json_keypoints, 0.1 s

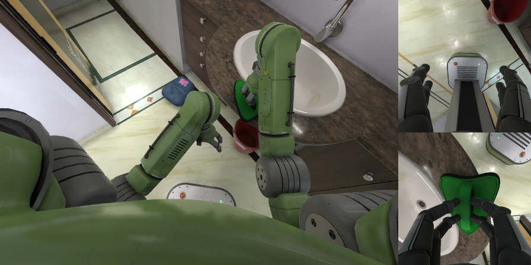R 490 -144 918, 15 -10 -98, -50 85 -17, 16, tips 18 -15 146, 18 17 146, -18 16 146, -18 -16 146. L 316 35 823, 0 0 -100, 0 -100 0, 126, tips 18 74 147, 18 -74 147, -18 -74 147, -18 74 147. Camera 90 8 1442, 40 6 -92, 14 -99 0
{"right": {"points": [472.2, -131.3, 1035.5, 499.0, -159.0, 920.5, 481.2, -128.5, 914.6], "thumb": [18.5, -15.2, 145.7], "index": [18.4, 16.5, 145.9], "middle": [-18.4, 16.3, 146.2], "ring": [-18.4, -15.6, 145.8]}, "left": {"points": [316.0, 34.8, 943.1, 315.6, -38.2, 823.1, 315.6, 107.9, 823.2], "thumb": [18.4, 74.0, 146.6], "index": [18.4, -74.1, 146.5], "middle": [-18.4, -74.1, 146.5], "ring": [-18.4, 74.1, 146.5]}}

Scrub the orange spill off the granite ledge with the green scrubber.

{"right": {"points": [473.2, -131.3, 1035.1, 495.1, -151.8, 918.4, 484.6, -134.0, 915.2], "thumb": [18.4, 4.1, 136.4], "index": [18.4, -11.9, 131.4], "middle": [-18.4, -12.1, 131.8], "ring": [-18.4, 12.2, 131.7]}, "left": {"points": [315.6, 34.8, 943.3, 315.5, -38.2, 823.2, 315.5, 107.9, 823.3]}}
